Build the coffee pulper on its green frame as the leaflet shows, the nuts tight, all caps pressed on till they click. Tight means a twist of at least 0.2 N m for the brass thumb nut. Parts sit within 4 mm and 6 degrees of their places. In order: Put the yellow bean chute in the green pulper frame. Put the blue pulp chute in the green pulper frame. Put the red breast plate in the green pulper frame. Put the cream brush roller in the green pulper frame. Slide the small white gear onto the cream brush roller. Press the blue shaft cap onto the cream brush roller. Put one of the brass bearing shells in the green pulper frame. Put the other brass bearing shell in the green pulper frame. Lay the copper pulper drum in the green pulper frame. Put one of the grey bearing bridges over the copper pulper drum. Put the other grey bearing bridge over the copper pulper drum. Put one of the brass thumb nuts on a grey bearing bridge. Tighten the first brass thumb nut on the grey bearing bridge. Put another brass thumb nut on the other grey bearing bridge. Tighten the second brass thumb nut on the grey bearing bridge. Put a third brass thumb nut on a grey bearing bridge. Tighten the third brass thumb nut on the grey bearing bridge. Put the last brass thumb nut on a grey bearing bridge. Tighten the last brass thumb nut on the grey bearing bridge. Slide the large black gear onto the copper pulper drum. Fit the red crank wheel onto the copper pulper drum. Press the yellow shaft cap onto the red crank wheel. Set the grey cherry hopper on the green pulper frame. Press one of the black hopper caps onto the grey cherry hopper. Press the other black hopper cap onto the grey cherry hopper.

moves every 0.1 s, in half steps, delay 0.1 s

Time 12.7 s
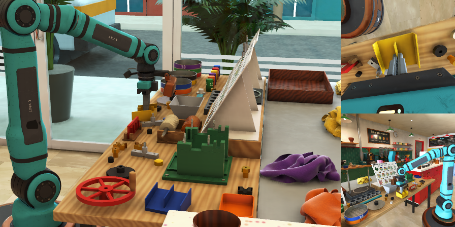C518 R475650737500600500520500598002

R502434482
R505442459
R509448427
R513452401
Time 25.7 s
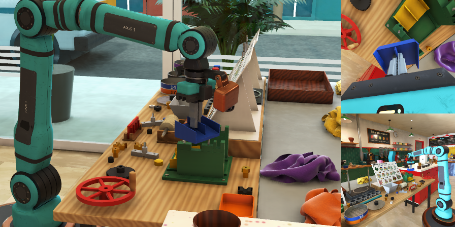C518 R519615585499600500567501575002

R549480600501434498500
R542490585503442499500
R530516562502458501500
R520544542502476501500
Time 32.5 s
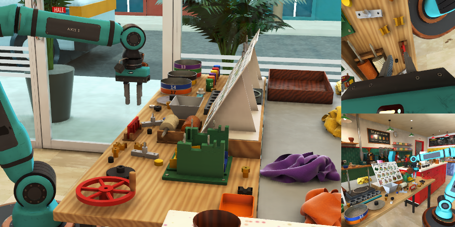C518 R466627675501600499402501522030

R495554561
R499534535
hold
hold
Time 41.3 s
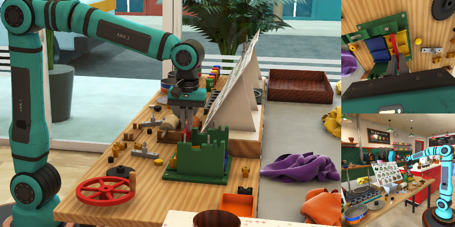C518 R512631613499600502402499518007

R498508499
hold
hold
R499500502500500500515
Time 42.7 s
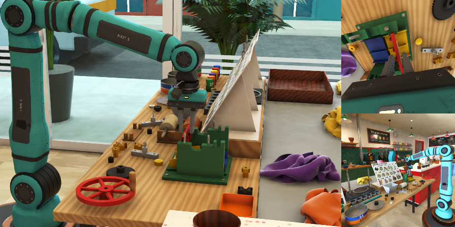C518 R512629613500600502402499519022

R494468532500524500540
R489470553500538500540
R484470581500548500540
R479470603500554500537
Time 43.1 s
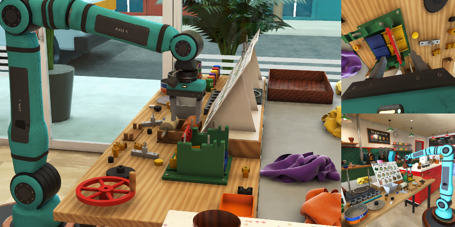C518 R511623618500600502405499532073

R477476615500560500500
R476484618500564500500
R476490620500568500500
R477496623500568500500
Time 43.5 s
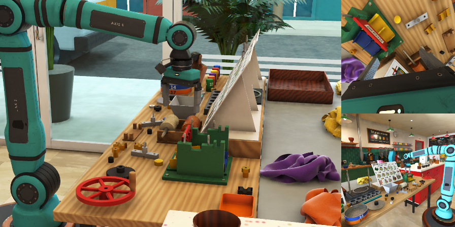C518 R508618637500600501423500564110

R477504623503570499500
R477512623503568499500
R476526618502568501500
R477538617502568501500
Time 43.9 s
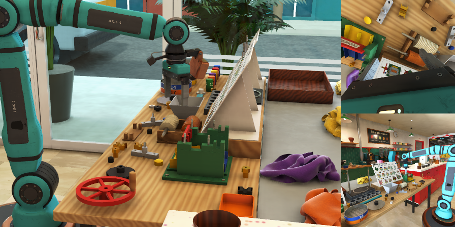C518 R504619659501600500458500591110

R479550611502568501500
R479558603502566501500
R484556583502556501500
R487546561502542501500
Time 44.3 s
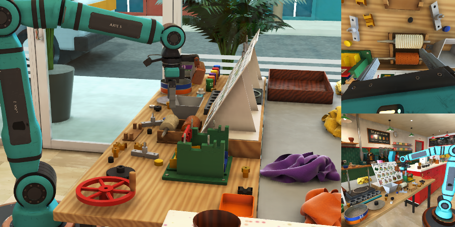C518 R500627679500600500500500600110

R491526533502524501500
R496512513
R497502503
hold
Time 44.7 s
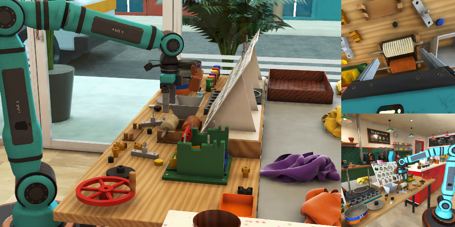C518 R499633687500600500519500598110

hold
hold
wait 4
R500516500499500497500
R501536498
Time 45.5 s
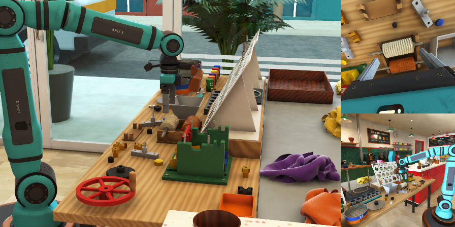C518 R498634688500600501519499598110

R501550498
R498552499
R498544499
R498534499
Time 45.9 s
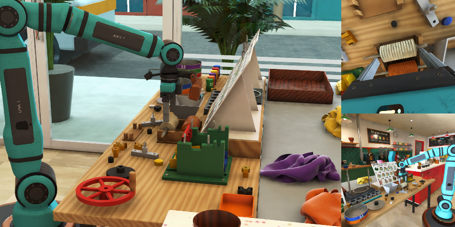C518 R499643688501600500519500598110

R498518499
R498506499
hold
R498498499500500500460
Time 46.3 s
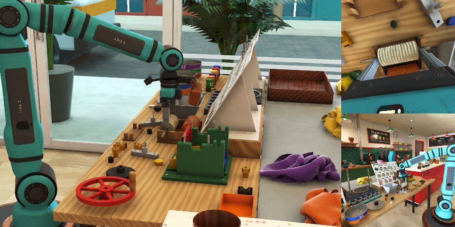C518 R499646688501600500519500598110

R498498499500500500460
R498498499500500500460
R498498499500500500490
R498498499500500500490
R498498499500500500490
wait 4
R498476499
R498454499
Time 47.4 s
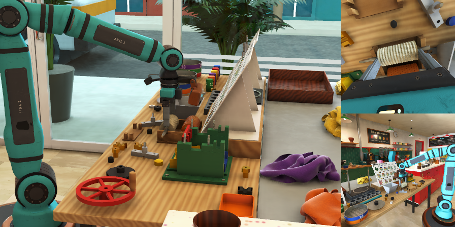C518 R499646688501600500519500598099

R499438497501500498500
R496436494
R490434480
R484426465
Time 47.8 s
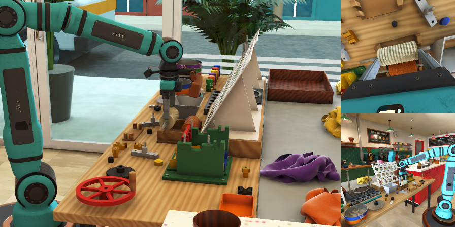C518 R499638687501600500519500598099

R476416444
R475408429
R484414413
R501428399
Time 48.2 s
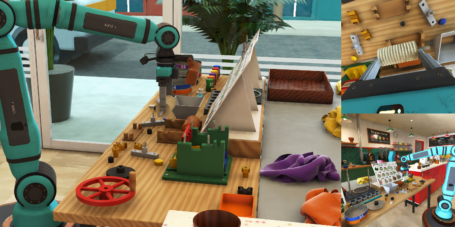C518 R495624679501600501519499598099

R519448389
R534464383
R545480382
R553490383
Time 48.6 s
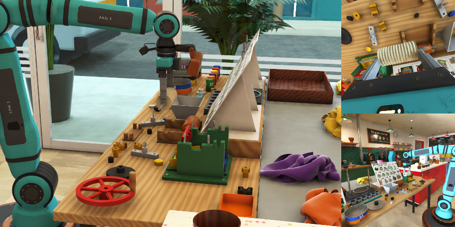C518 R497613660501600501519499598099

R560494385
R566492389
R571488393
R576486396
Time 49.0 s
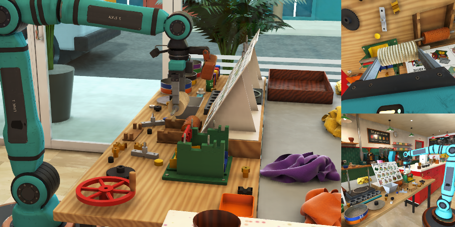C518 R508612639501600501519499598099

R582484403
R588484409
R590490416
R587502421498500499500
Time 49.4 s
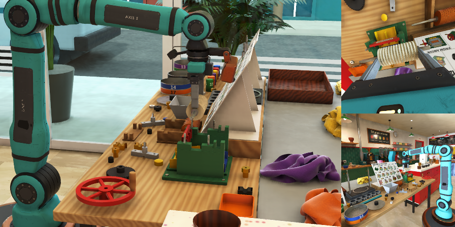C518 R523609621501600501519499598099

R571522437
R550542455
R529556476
R511556491
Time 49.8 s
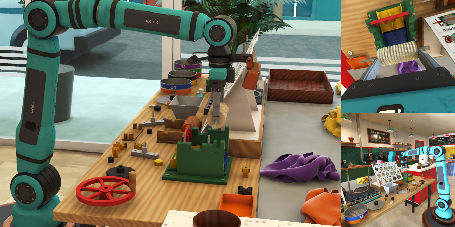C518 R536613609501600500519500598099

R503538499
hold
hold
hold
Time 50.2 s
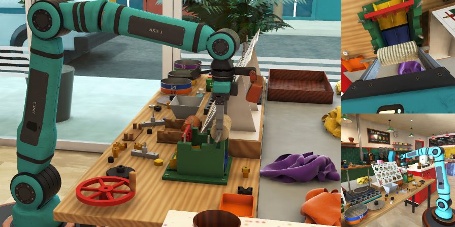C518 R538621607501600500519500598099

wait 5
R499500502500498500500
R499502504
R499506504502498501500
R497508501
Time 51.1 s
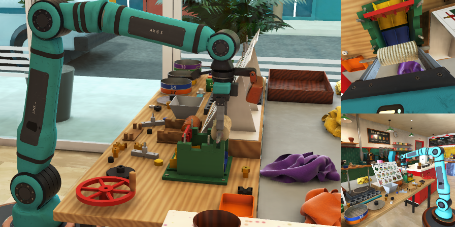C518 R538621608501600500518500598099

R498510499
R498510499
R497506501
hold
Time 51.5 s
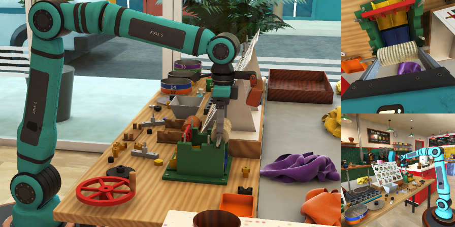C518 R538624607501600501518499598099

hold
hold
R499508502
R499520502
R499524502
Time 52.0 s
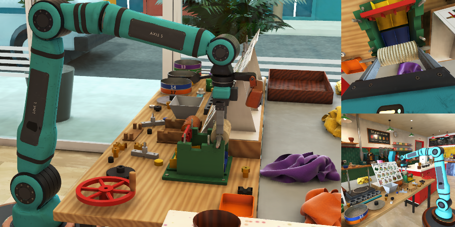C518 R538625608501600501518499598099

R498520499
R498510499
hold
hold
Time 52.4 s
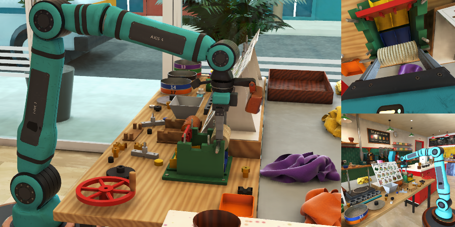C518 R538629607501600500518500598099

R499500502502500501511
R499498502
hold
hold
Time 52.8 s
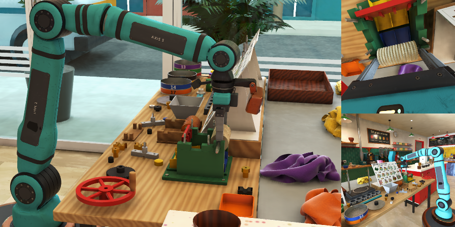C518 R538629607500600501518499598110

hold
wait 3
R498472499
R498446499
R497416501
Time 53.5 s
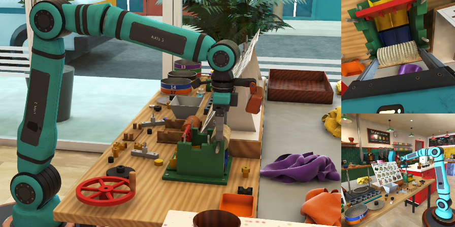C518 R538628607500600501518499598110

R496402505
R496392520498498499500
R494390538498496499500
R490394564500488500500
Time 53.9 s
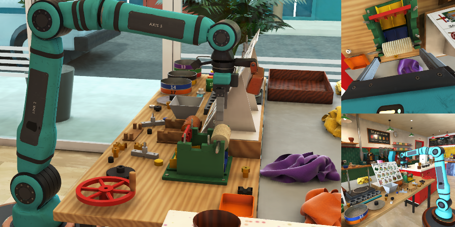C518 R538612608501600501518499598110

R488400582500482500500
R489412599500478500500
R488422608500480500500
R487438618502482501500
